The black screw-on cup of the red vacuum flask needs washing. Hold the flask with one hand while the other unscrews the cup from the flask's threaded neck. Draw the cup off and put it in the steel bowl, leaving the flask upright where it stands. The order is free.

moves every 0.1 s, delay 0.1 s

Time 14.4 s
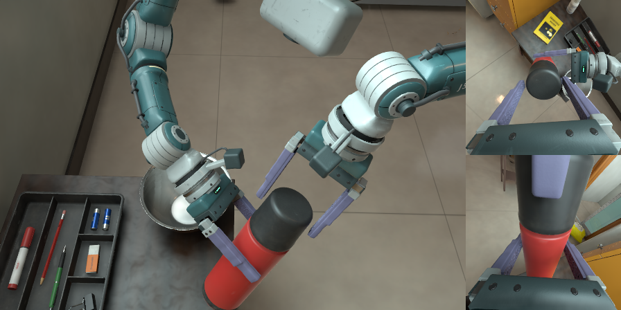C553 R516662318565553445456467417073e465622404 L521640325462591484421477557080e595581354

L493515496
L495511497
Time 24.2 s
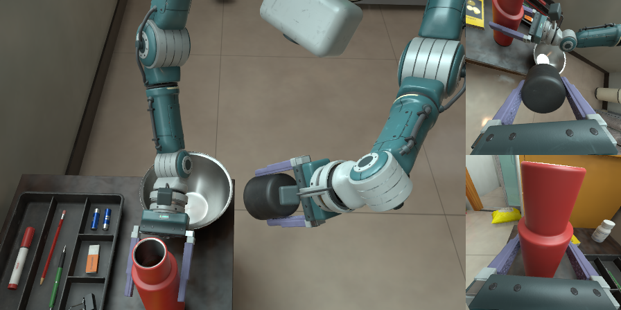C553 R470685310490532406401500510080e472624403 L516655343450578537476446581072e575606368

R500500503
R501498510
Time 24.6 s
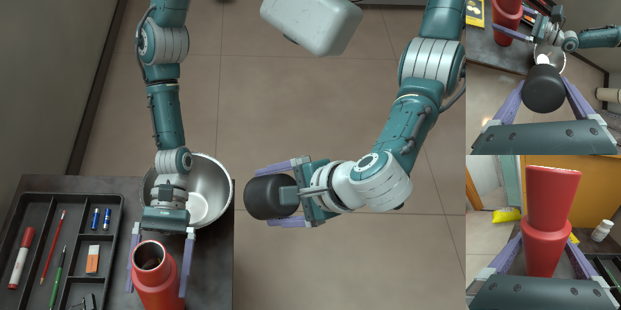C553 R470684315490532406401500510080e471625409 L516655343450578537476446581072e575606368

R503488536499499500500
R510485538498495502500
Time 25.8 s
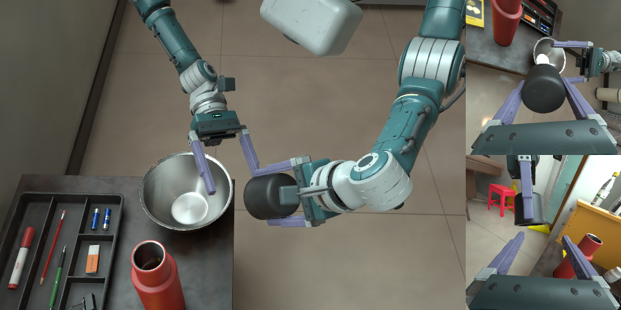C553 R510653351536517408413472460080e459613441 L516655343450578537476446581072e575606368

R517484511495490504500
R509492506497494502500
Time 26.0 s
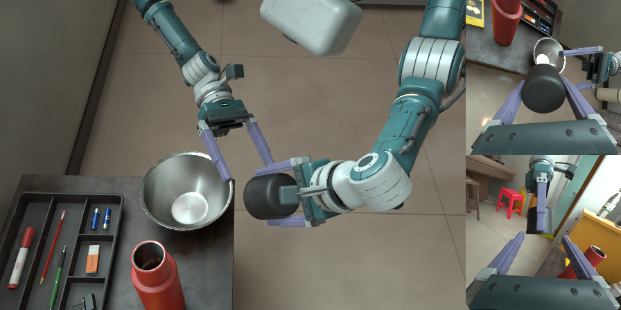C553 R513650353542516410416468455080e457611442 L516655343450578537476446581072e575606368

hold
hold
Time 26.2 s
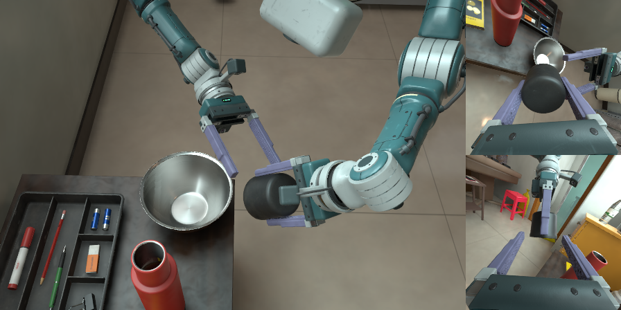C553 R513650353542515411417468455080e456611441 L516655343450578537476446581072e575606368

R500500500
hold
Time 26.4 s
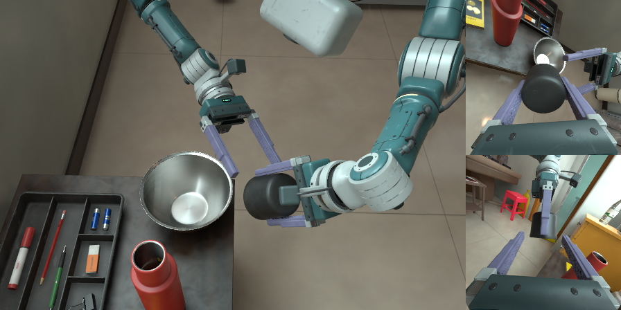C553 R513650353542515411417468455080e456611441 L516655343450578537476446581072e575606368

hold
hold
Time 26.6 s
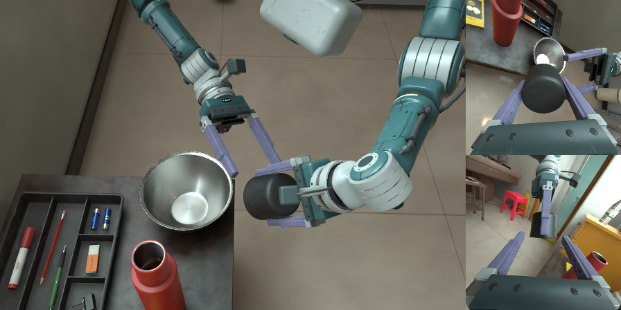C553 R513650353542515411417468455080e456611441 L516655343450578537476446581072e575606368

R500500501
hold
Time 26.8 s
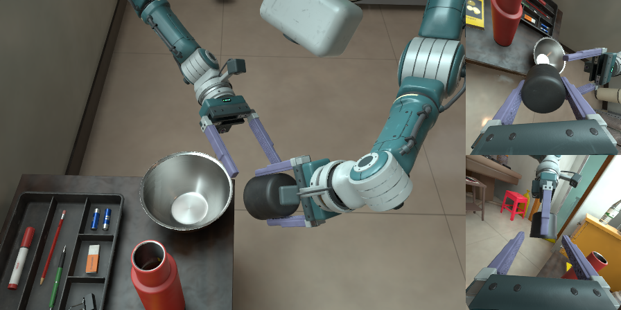C553 R513650353542515411417468455080e456611441 L516655343450578537476446581072e575606368

hold
hold
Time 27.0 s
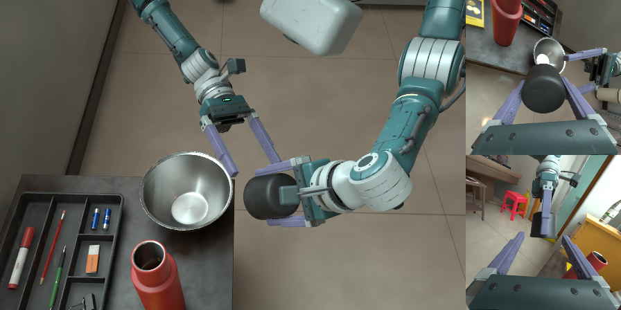C553 R513650353542515411417468455080e456611441 L516655343450578537476446581072e575606368

R504501490
R509502480
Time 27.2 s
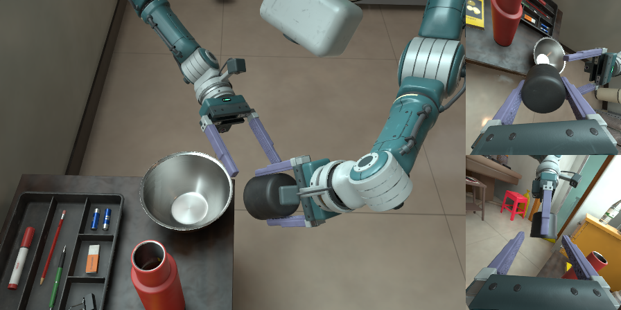C553 R514650352542515411417468455080e457612441 L516655343450578537476446581072e575606368

R512502475
R513503475
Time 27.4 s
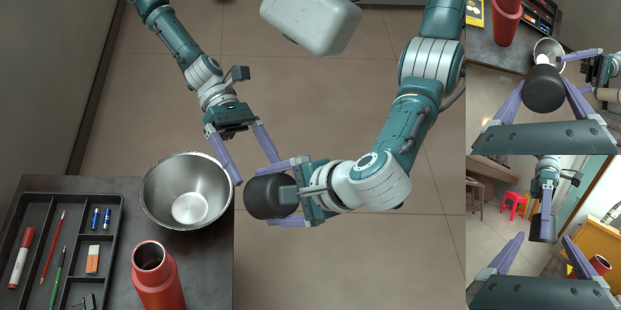C553 R517650346542515411417468455080e461615438 L516655343450578537476446581072e575606368

R511503477
R509503480
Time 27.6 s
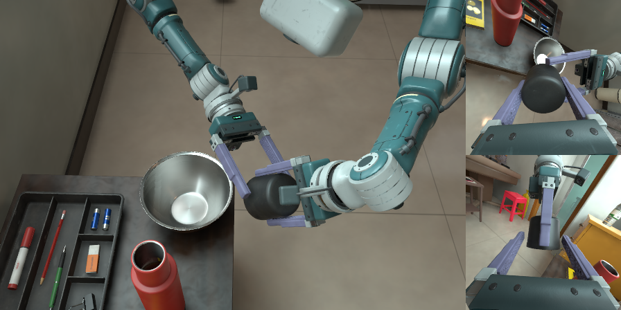C553 R519651341542515411416468455080e464619436 L516655343450578537476446581072e575606368

R507503485
R505502490
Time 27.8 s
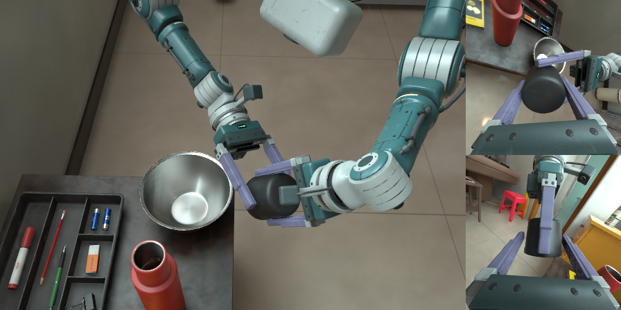C553 R521652338542515411416468455080e467620433 L516655343450578537476446581072e575606368

R502501495
hold
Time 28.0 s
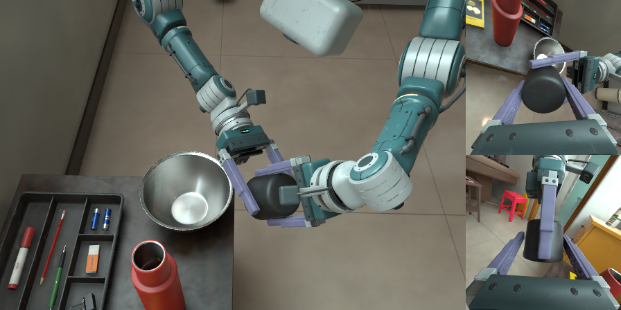C553 R521652336542515411417468455080e468621432 L516655343450578537476446581072e575606368

hold
hold
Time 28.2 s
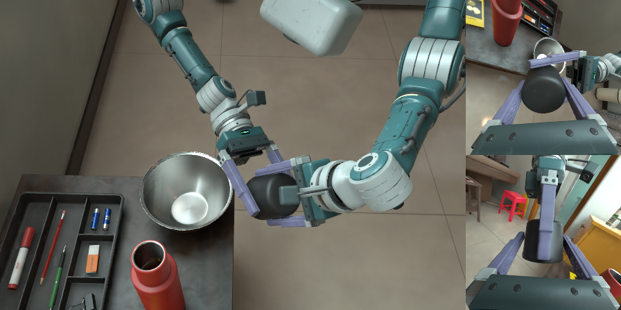C553 R521652336542515411417468455080e468621432 L516655343450578537476446581072e575606368

R500500500500500500480
hold
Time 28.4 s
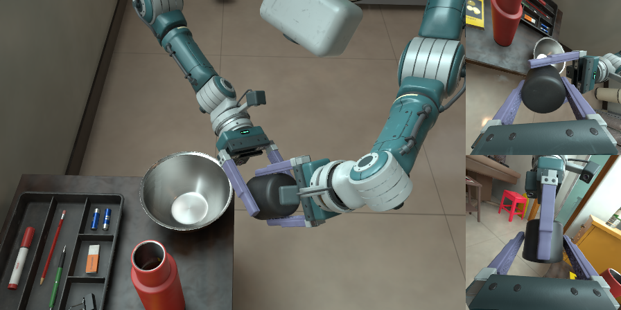C553 R521652336542515411417468455080e468621433 L516655343450578537476446581072e575606368

hold
hold
